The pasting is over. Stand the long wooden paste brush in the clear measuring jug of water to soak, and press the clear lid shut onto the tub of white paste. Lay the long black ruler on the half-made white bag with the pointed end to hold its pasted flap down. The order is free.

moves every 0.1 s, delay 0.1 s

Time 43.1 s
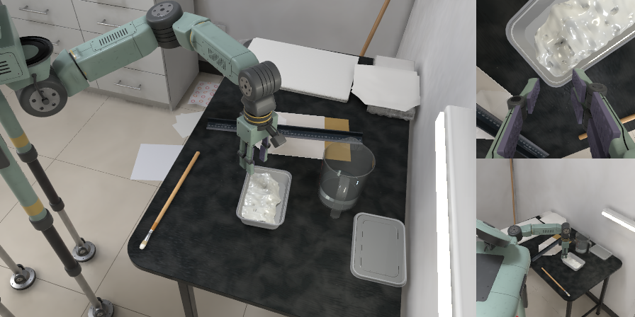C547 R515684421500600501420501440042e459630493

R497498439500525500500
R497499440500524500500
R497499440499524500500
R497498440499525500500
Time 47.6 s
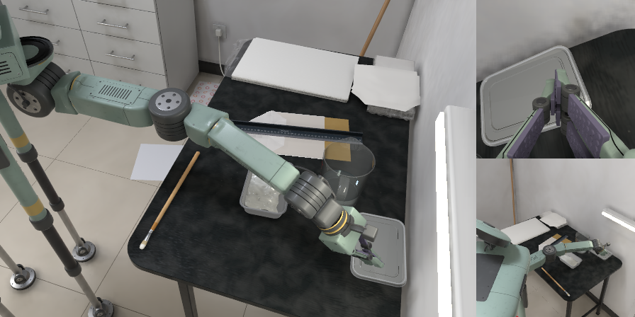C547 R578696361566573485450529418000e467649426

R475506493502500510500
R472505493503500512500
R470505491503500512500
R471505491502500511500
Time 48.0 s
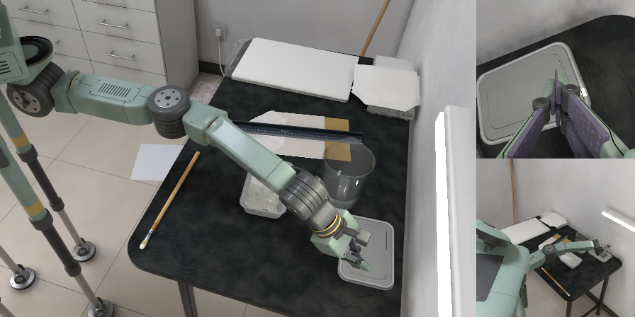C547 R570696359558581487447525419000e466647426

R471505493502500511500
R471505493502500510500
R471505493502500509500
R471505493502500508500
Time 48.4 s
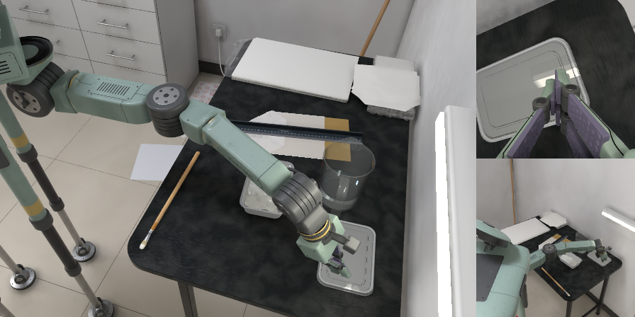C547 R558697355546588490444520420000e466645426

R471505493502500507500
R471505493501500505500
R471505493501500504500
R471504494e504503512
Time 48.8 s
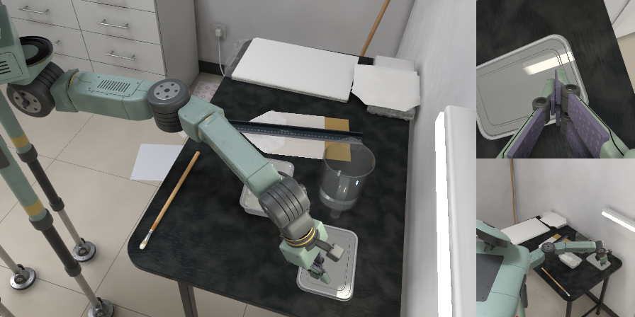C547 R547697353539592491442517420000e467643429

R471504493e503503513
R472504494e503499511
R472504495
R472504498
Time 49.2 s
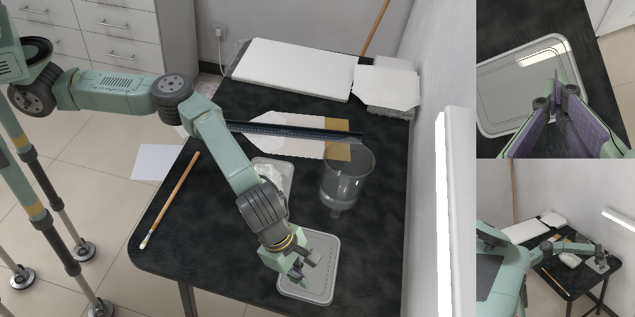C547 R536697350537592492442516420000e468643434

R472504502
R472504505
R472504507
R471504508
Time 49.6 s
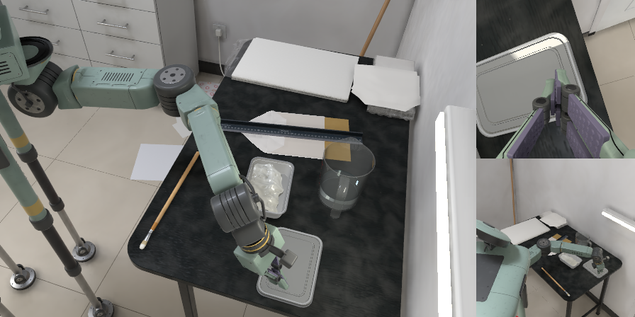C547 R525697350538592492442516420000e469641439

R472505507
R474505507
R483504505
R492504503
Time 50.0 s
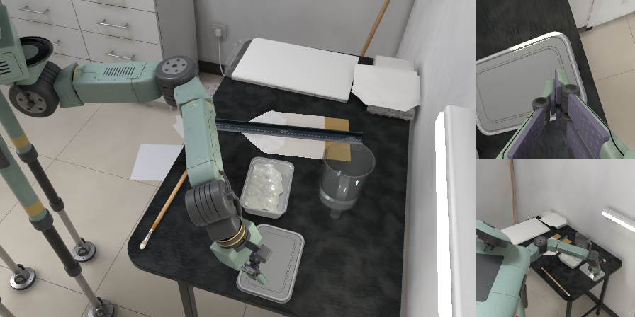C547 R514697353538592491442516420000e470640446

hold
hold
hold
R499494500501503501540
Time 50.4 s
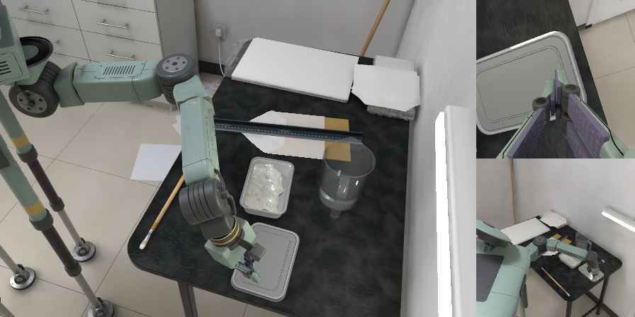C547 R512697353537592492442516420000e470639447

R499484499503506502540
R500482497504510502540
R500489495506513503540
R501498494507517504540
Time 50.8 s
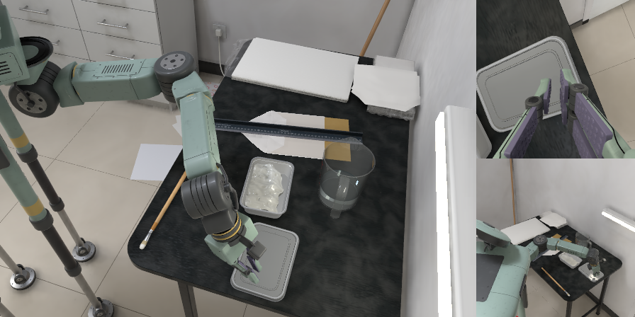C547 R511692353534594492434518427016e469637446

R501501493508520505540
R500503493507521505540
R500504493507521505540
R500504493507522505540
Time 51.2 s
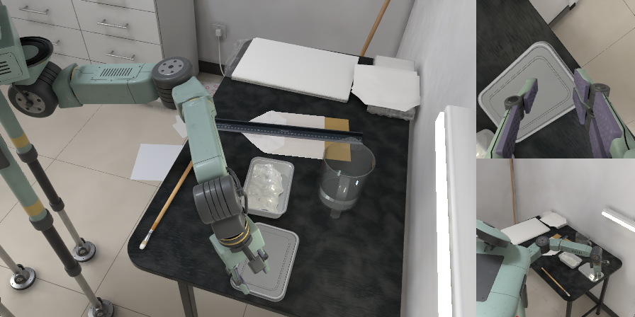C547 R512692350525597494415519450051e469637440

R500504493506522505540
R500504493506522505540
R500504493505522506540
R500503492505522506537
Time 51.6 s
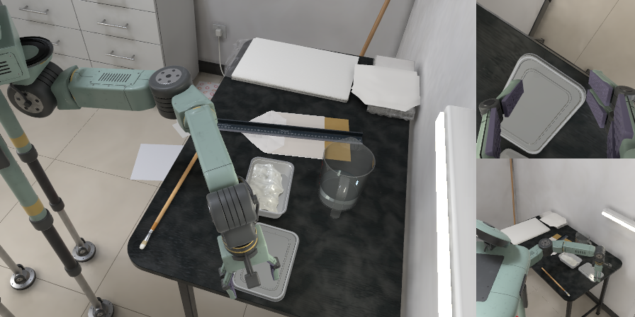C547 R512694347516599496403515481087e468639434

R501503493504522506500
R500503493503522505500
R500503494503522505500
R500503493503523506500
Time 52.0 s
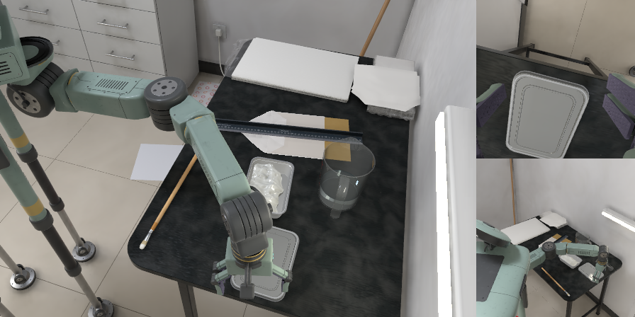C547 R512695344507600498401507513119e466641426

R500503493502520506500
R500502495501513503500
hold
hold
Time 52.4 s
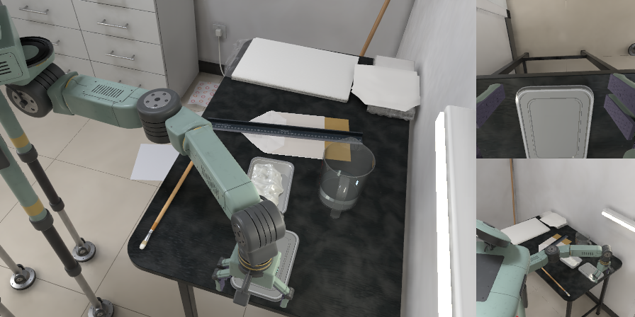C547 R512696342500600500407500536119e463642417

R501500501500500500500
hold
R500500500
R499502499
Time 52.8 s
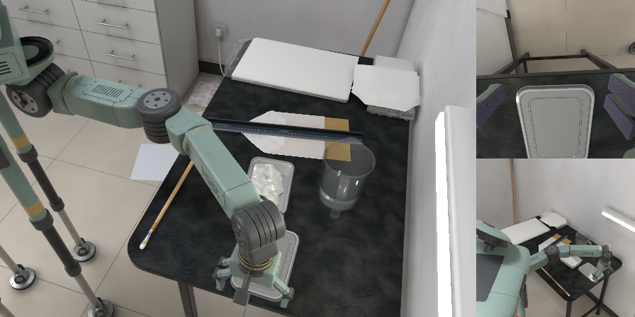C547 R512696342500600500407500536119e463642417

R499509500
R499516501
R499518501
R499516501
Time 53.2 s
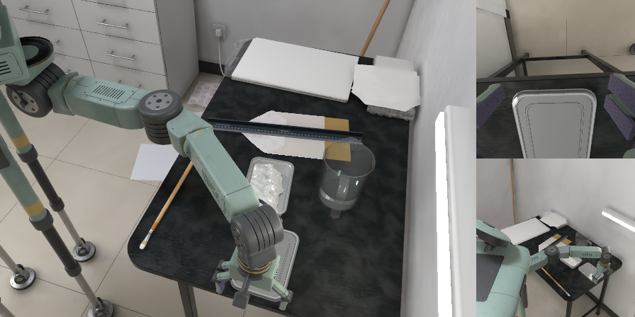C547 R512700342500600500407500536119e463644418

R501511503
R502508506
R503504507
R503502507
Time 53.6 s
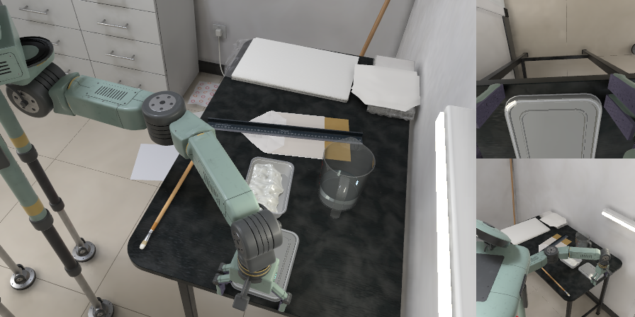C547 R512705343500600500407500536120e464646420

hold
hold
hold
R501501501500501500490
R501500501
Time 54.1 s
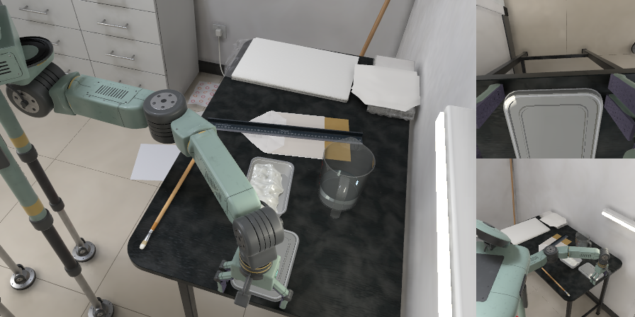C547 R512705345500600500407500536120e465646422

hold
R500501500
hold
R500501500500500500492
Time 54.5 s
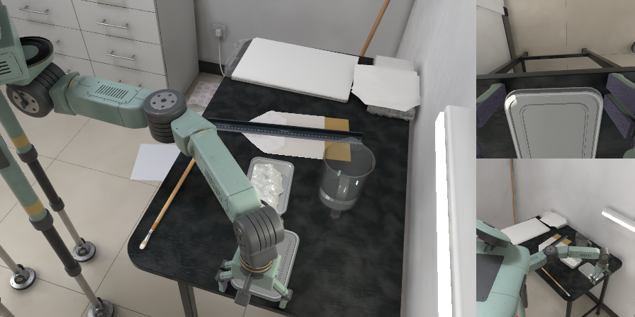C547 R513704345500600500407500537116e465646422

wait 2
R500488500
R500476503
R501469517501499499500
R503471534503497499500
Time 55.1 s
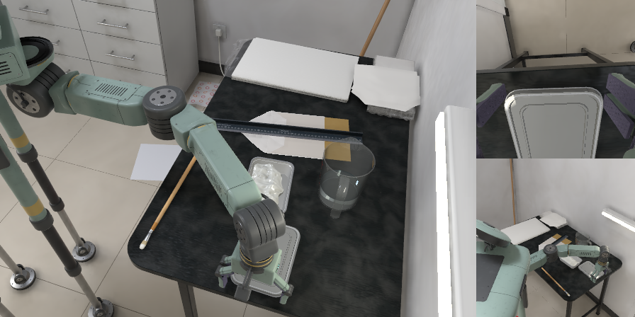C547 R513698346500600500407500537117e465644422

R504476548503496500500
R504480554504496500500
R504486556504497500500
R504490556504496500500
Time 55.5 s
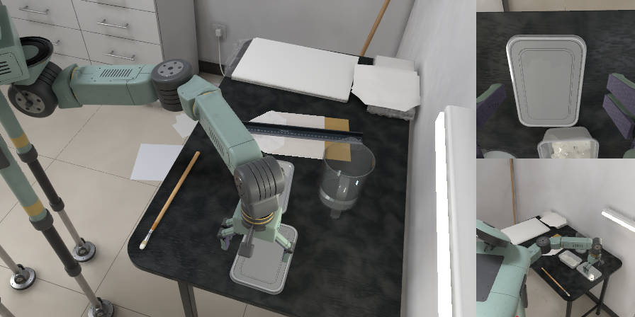C547 R514689365502600504405501532117e469637439

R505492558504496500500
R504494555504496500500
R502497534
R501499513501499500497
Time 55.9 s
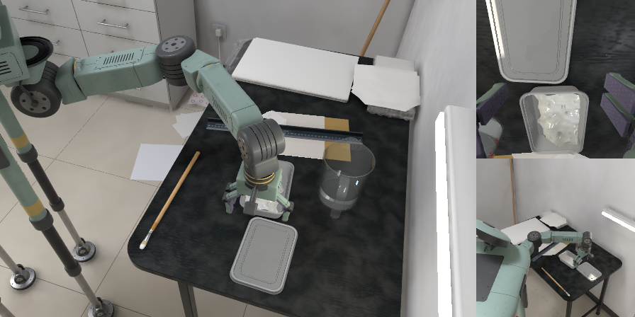C547 R516686388502600509404500527110e469634458

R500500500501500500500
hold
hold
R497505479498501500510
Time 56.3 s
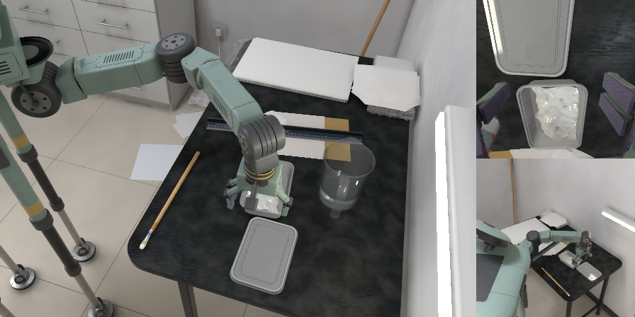C547 R516686389502599510404500527110e469634460

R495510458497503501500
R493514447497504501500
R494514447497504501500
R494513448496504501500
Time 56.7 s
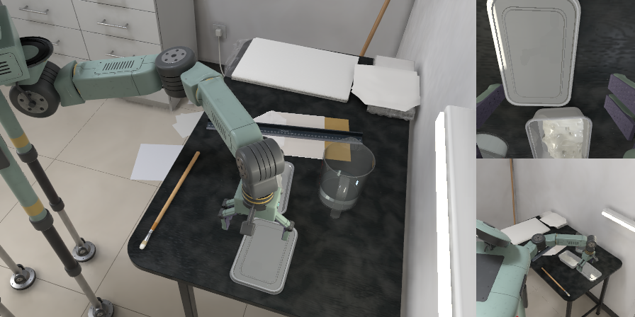C547 R514690373501600507405499530120e469636450

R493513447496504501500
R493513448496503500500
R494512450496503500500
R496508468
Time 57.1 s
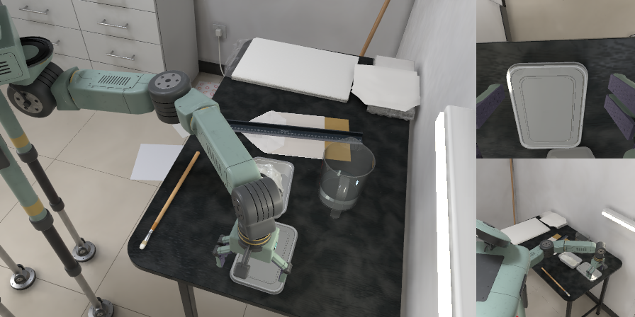C547 R511695351500600501406499535120e467640431

R499504488
hold
hold
R501507500
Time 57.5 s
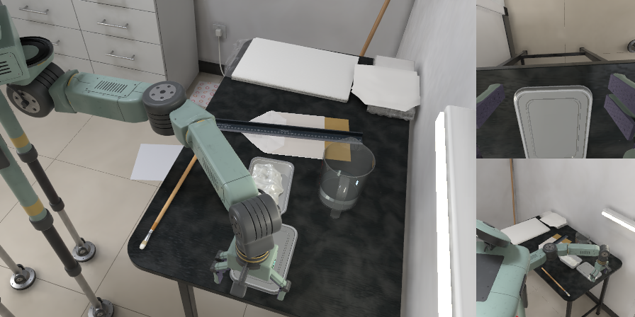C547 R511697346500600500407500536120e465642423

R501515500
R500519500
R499517500
R500511503
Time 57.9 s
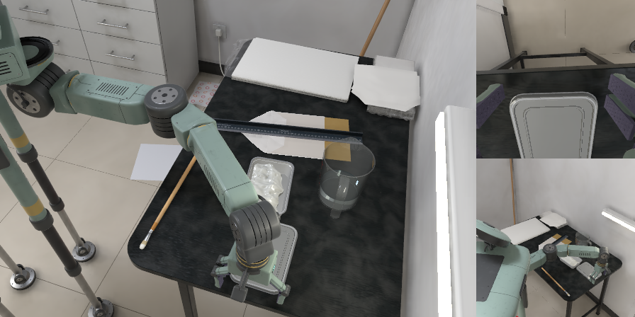C547 R511702346500600500407500536120e465644424

R502507506
R504503508
R503502507
hold
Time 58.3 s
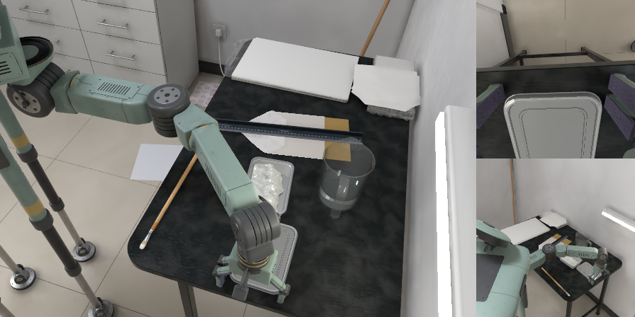C547 R512705348500600500407500536120e466646426

R501502502
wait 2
R501501501500500500490
R501500500
hold
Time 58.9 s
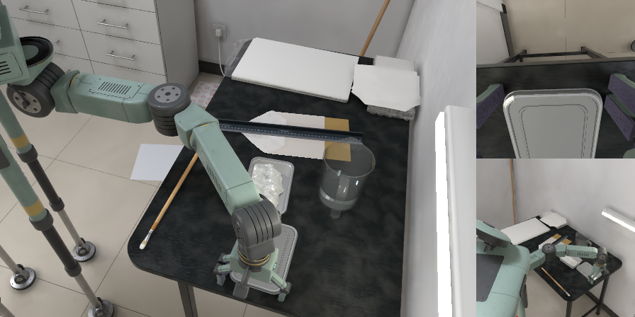C547 R512705349500600500407500536120e467646427

R500501500
hold
R500501500500500500492
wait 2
R498497495
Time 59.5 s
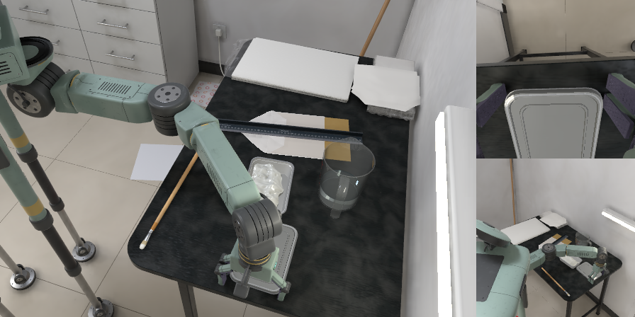C547 R512704349500600500407500536116e467645427

R496492490
R495483487
R496476488501499499500
R498469494502498499500
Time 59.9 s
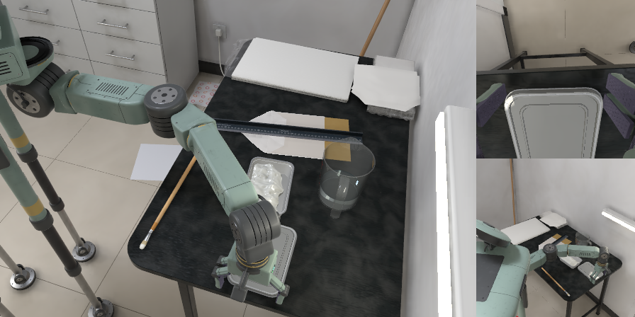C547 R511700345500600500407500536116e465644424

R500464502503497499500
R504465519504496499500
R507473535504496499500
R509484549503497499500
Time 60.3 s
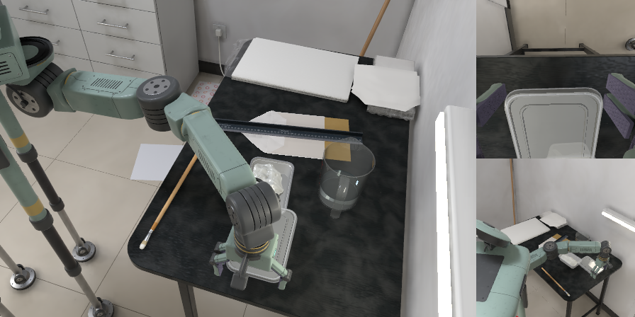C547 R511686349502600505405500531116e463637421

R509494556503497500500
R508501558503498500500
R507504556502498500500
R506505556502498500500
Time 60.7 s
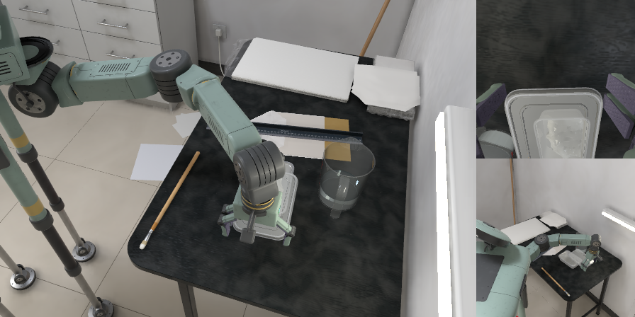C547 R515684371503600508404501528116e468633442

R506506552
R504504533
R501502512
hold
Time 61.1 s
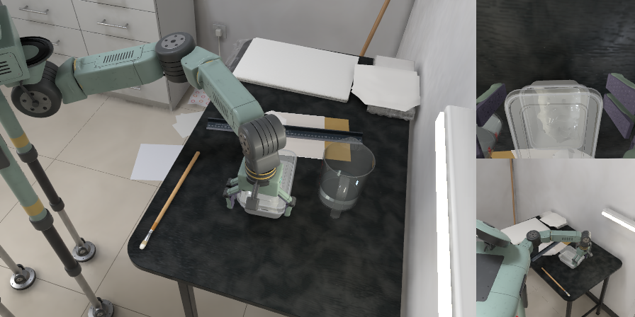C547 R517685389503600509404500527116e469633460

hold
R502500507
R504500515
R505500520
